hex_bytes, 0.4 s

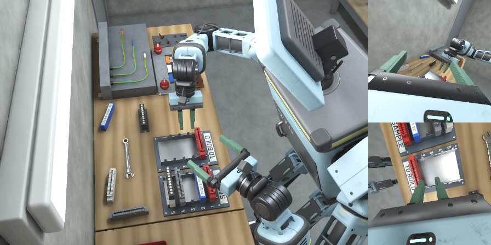R 14 1010 810, 5 92 -39, -99 0 -12, 27. L 67 802 553, -69 7 72, 72 1 69, 110. Base. Camera 1122, 0 77 63, 100 0 0

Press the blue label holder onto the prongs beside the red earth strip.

59EC0A6D779C8218FBA22800800800800800800000800800800
